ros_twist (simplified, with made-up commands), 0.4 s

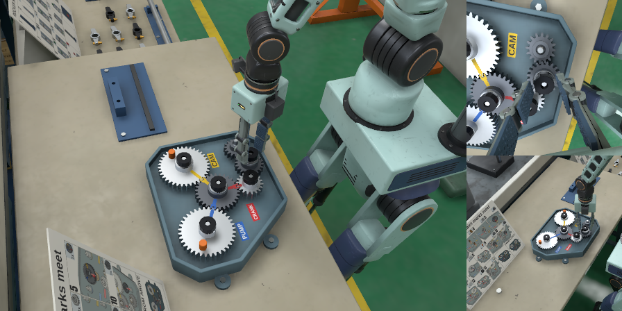R 299 -32 101, 0 0 -100, -91 -41 1, 41. Base. Camera 605 551 828, -27 -60 -75, -94 34 7

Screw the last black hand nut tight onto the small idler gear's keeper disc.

twist: {linear: {x: 0.000, y: 0.000, z: 0.000}, angular: {x: 0.00, y: 0.00, z: 0.00}}
gripper: {position: 0.018}
cmd_vel: {linear: {x: 0.000, y: 0.000}, angular: {z: 0.000}}
